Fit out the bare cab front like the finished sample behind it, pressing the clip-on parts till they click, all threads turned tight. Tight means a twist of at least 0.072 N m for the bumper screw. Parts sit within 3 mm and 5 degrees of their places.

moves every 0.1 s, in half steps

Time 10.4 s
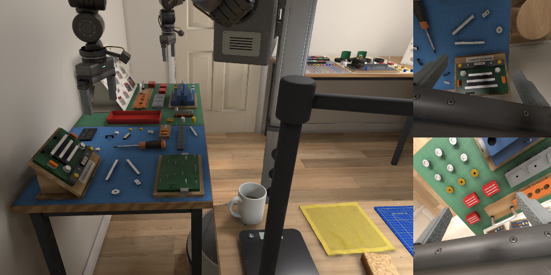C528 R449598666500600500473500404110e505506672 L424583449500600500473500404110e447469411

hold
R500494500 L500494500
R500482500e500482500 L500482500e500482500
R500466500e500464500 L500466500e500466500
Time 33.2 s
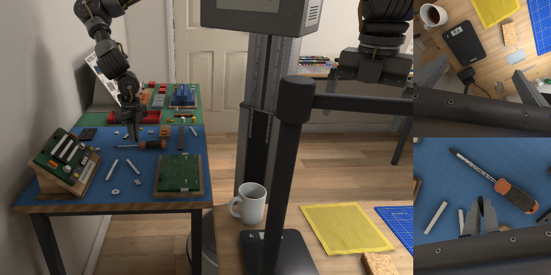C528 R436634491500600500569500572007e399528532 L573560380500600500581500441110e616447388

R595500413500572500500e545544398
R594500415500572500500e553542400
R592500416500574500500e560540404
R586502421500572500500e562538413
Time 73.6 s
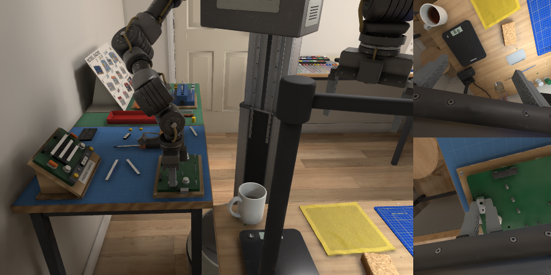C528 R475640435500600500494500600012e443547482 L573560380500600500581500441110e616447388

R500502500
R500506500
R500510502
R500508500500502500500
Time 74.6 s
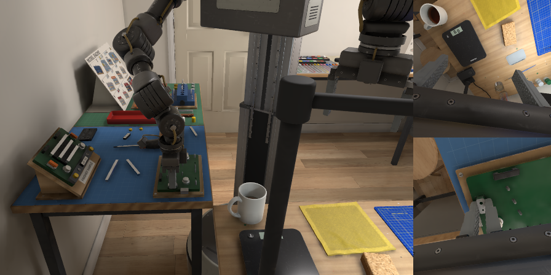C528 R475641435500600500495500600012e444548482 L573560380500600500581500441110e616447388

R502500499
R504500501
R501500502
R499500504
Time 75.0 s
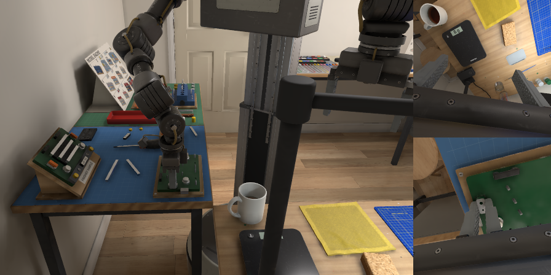C528 R475641435500600500495500600012e444548482 L573560380500600500581500441110e616447388

hold
R498500501
R496500499
R499500498
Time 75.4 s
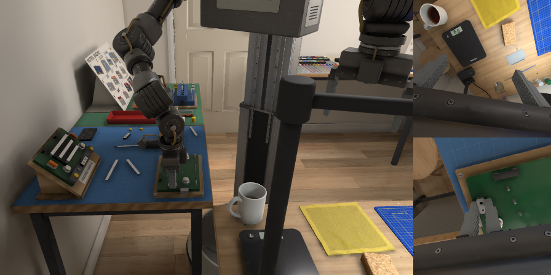C528 R475642435500600500495500600012e444548482 L573560380500600500581500441110e616447388

R500500498
R502500499
R502502500
hold
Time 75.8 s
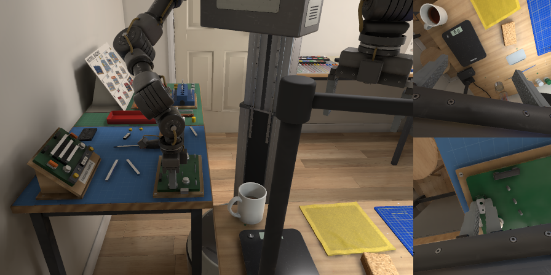C528 R475642434500600500495500600012e444548481 L573560380500600500581500441110e616447388

R500502502
hold
hold
R500502502500500500510
R500502502502500500506
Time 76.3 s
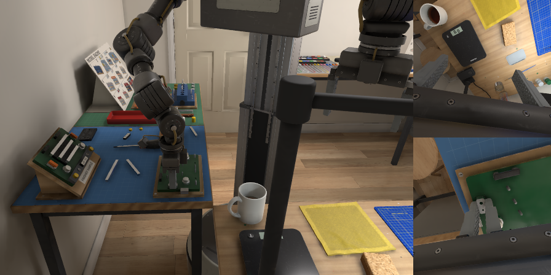C528 R475642435500600500495500600012e444548482 L573560380500600500581500441110e616447388

hold
R500500500500500500500
R500492500
R500478500
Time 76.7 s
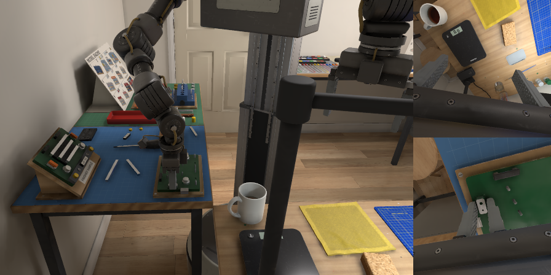C528 R475642435500600500495500600018e444548482 L573560379500600500581500441110e616447388

R497464505500504500500
R491460512500512498500
R474468530499534496500e448484524
R453482556500562494500e426492555
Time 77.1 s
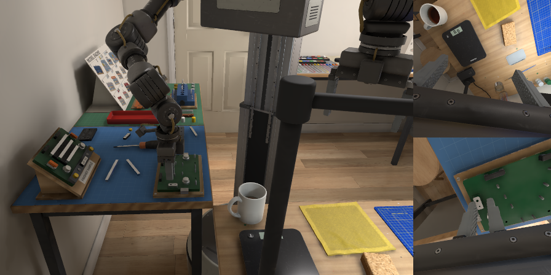C528 R472634438501600499510501599018e438545484 L573560379500600500581500441110e616447388

R431496581498584491507e410510594
R416500594497594489500
R407502596495598488500
R402500592492598490500
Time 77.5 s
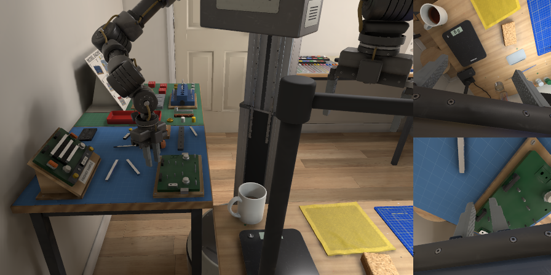C528 R455634456507600494568500573025e420548506 L573560380500600500581500441110e617447388

R397500589492600492500
R392500584491598496500
R389500577490598498500
R384500573488598499500e471476627
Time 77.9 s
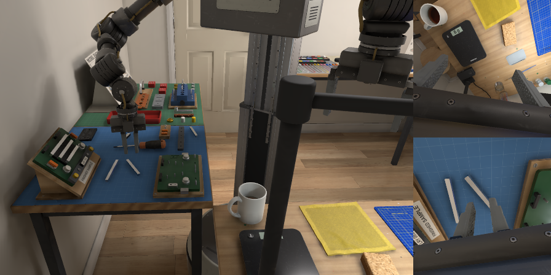C528 R433634473502599484599500513025e410547536 L573560380500600500581500441110e617447388

R379500570488590499500
R377500567490576499500
R376500563494552500500
R375500559498526501500
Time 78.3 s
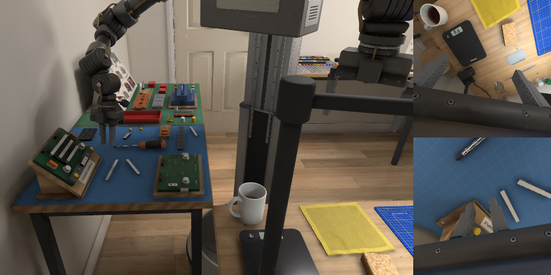C528 R408634486493597479594500466025e406541556 L573560380500600500581500441110e616447388

R375500552500508502500
R372500549
R371506545
R372518539e489486485
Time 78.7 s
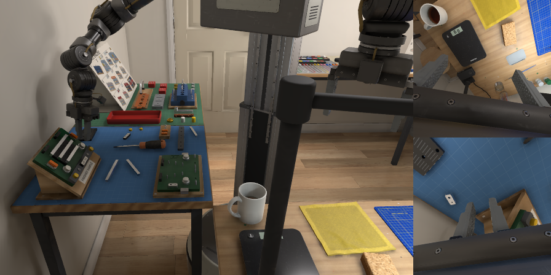C528 R385635494492598479594500465025e403535561 L573560380500600500581500441110e616447388

R393526530
R425526520
R458518510
R485508502
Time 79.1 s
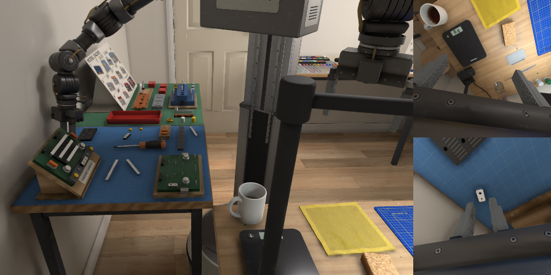C528 R368640499493597479594500465025e403536555 L573560380500600500581500441110e616447388

hold
R502500500
hold
R500504500
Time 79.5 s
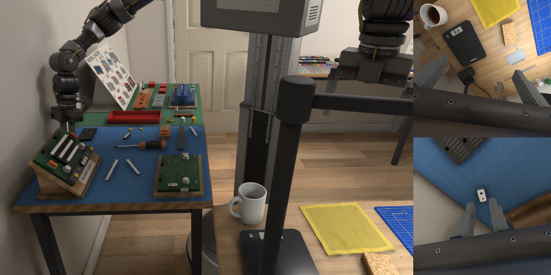C528 R368640499492597479594500465025e403536555 L573560380500600500581500441110e616447388

R502514499
R504526499
R502532500
R500530500
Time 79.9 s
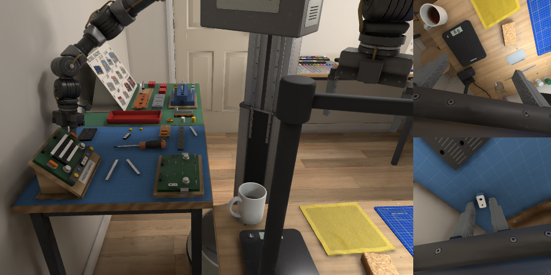C528 R369645499492597479594500465025e404539553 L573560380500600500581500441110e616447388

R500522500500502500500
R500514500500502500475
hold
hold
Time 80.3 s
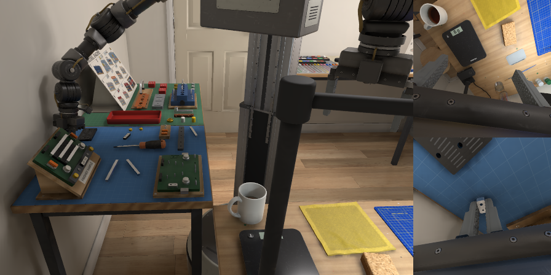C528 R369647499492598479593500464013e405541551 L573560380500600500581500441110e616447388

hold
R502498500
R504484499500498500500
R509466498500494500500
R533446492500478500500
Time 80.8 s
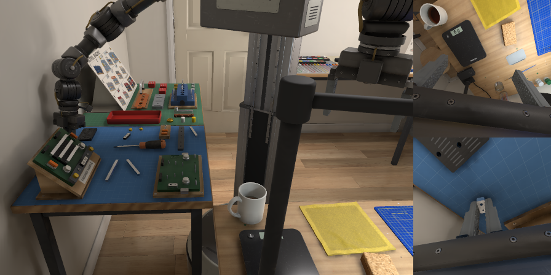C528 R369644499492597479594500466012e404539553 L573560380500600500581500441110e616447388

R564436485500460500500
R599448478500442500500
R622470474500432498500
R636488471500428498500e498494501
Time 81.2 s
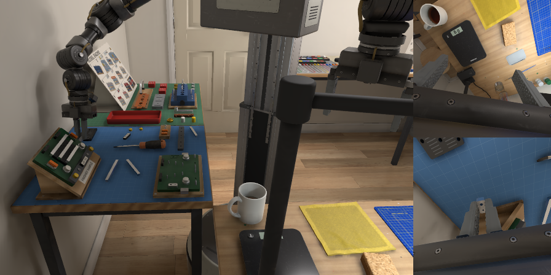C528 R387634495500597478600501500012e402533560 L573560380500600500581500441110e616447388

R639496472500428498500e499502489
R636500471500428498500
R637502471500428498500
R637500473500428500500
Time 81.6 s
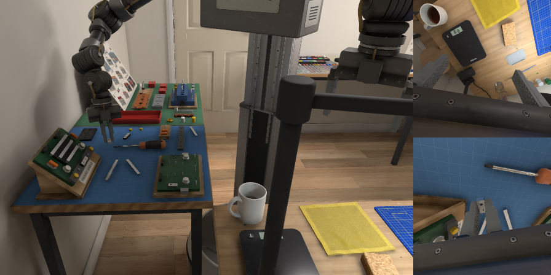C528 R414634489511598481587500549012e402535556 L573560380500600500581500441110e616447388

R637500473498428500500
R635500473500428500500
R635500473500428498500
R633500472500428498500e523532409
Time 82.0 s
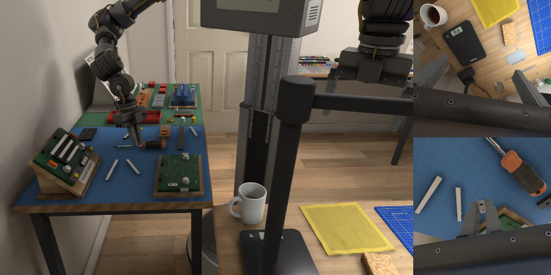C528 R442634484519597488553500585012e405542544 L573560380500600500581500441110e616447388

R631500474500428500500e530530400
R624500476500432500500
R610502481502436500500
R578512487502454500500
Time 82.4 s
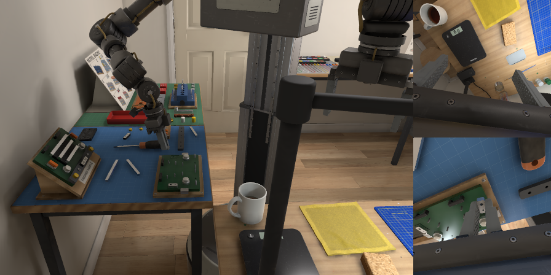C528 R467634480522597498507500600012e413548525 L573560380500600500581500441110e616447388

R543522493500472500500
R517528498
R502526500
R500516502500500500500
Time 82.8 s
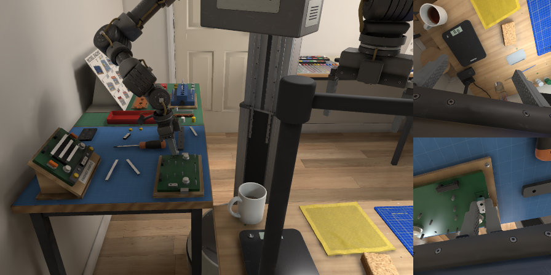C528 R472639479522597501494500600012e417551520 L573560380500600500581500441110e616447388

hold
hold
hold
hold
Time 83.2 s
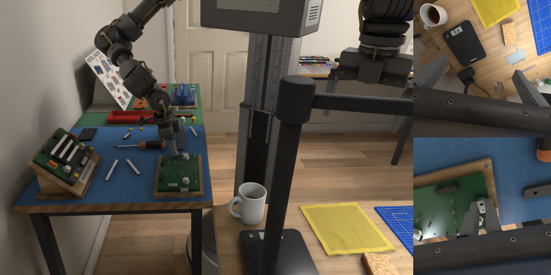C528 R472640479522597501494500600012e417552520 L573560380500600500581500441110e616447388

R500500500
R500504498
R500508498
R500508500
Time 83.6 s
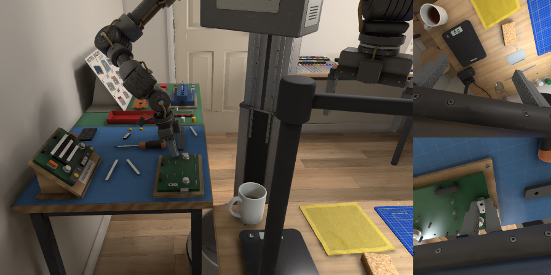C528 R472640478522597501494500600012e418552520 L573560380500600500581500441110e616447388

R500506500
R500504502
R498502501
hold
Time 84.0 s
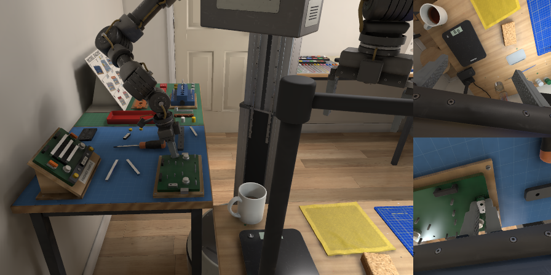C528 R472641479522598501494500600012e418552520 L573560380500600500581500441110e616447388

R499500498
R501500496
R503500497
R502500499
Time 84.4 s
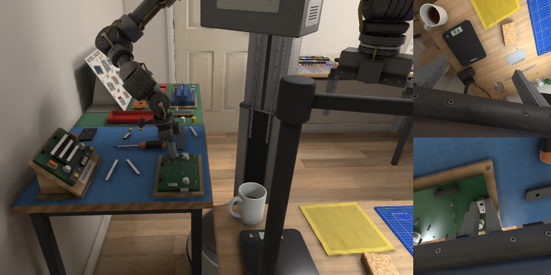C528 R472641478522597502494500600012e418552520 L573560380500600500581500441110e616447388

R504500501
R501500502
hold
R498500501
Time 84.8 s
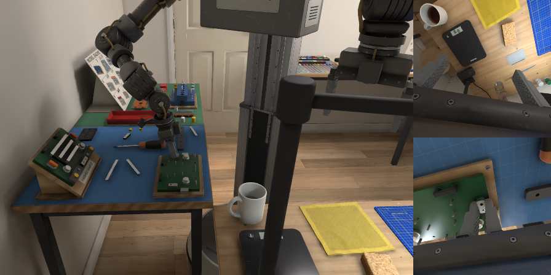C528 R472641479522598501494500600012e418552520 L573560380500600500581500441110e616447388

R498500500
R499500498
R501500496
R503500497
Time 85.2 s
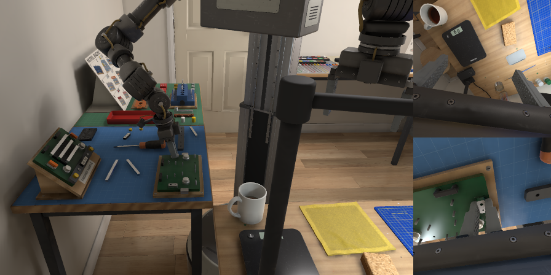C528 R472641478522597501494500600012e418552520 L573560380500600500581500441110e616447388

R504502499
R502502499
R502504500
hold
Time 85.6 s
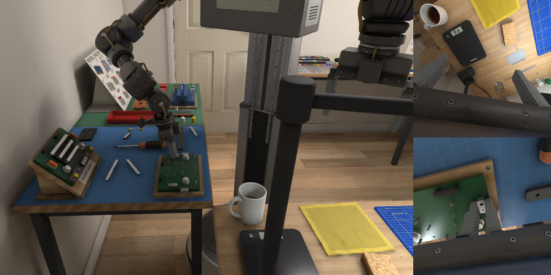C528 R472641478522598501494500600012e418552520 L573560380500600500581500441110e616447388

hold
R500502500
R500500500
hold
R500500502
R498500500
hold
R500500498
R503502497
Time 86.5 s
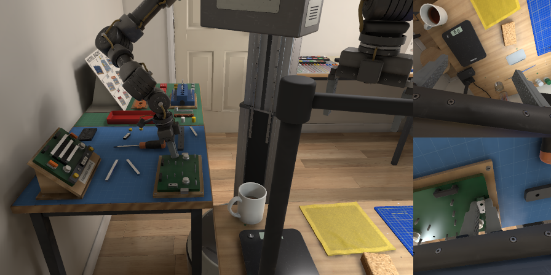C528 R472641478522597501494500600012e418552520 L573560380500600500581500441110e616447388

R504502499
R504502501
R501502502
hold
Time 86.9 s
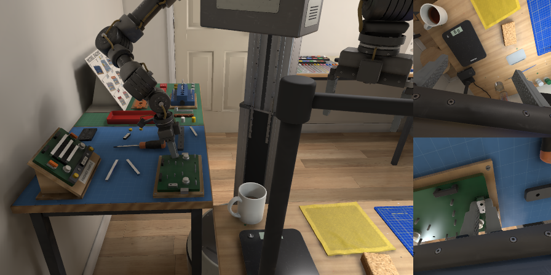C528 R472641478522598501494500600012e418553520 L573560380500600500581500441110e616447388

R500502502
R498502500
hold
R499502498
R500502498
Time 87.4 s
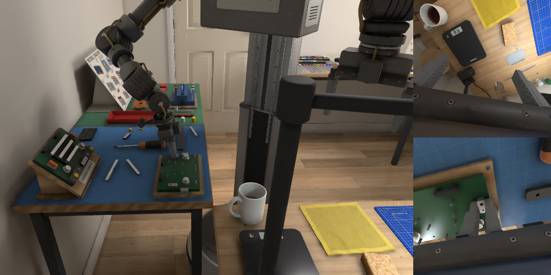C528 R472641478522597501494500600012e418552520 L573560380500600500581500441110e616447388

R502502499
R502502500
R501502502
R501504502
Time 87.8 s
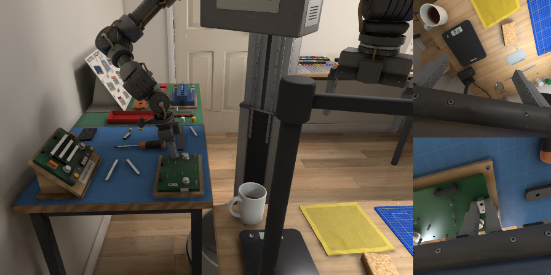C528 R472641478522598501494500600012e418553520 L573560380500600500581500441110e616447388

R500504500
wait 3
R500502500
R500500500
R500500502
